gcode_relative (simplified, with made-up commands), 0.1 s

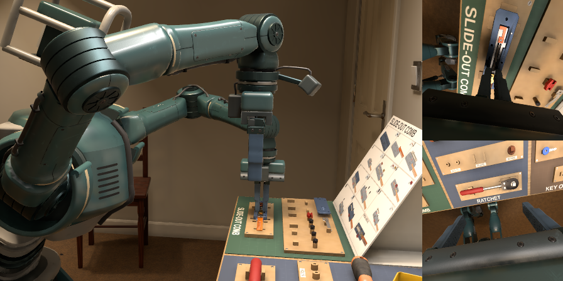R 414 -202 251, 0 0 -100, 0 -100 0, 110. L 442 255 38, 0 -1 -100, 100 -4 0, 8. Base. Camera 403 -1007 432, -7 98 -18, 100 8 2

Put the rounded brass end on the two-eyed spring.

T2 G91 G1 X0.6 Y-0.3 Z-0.5 A0.0 B0.0 C0.0 S0.0
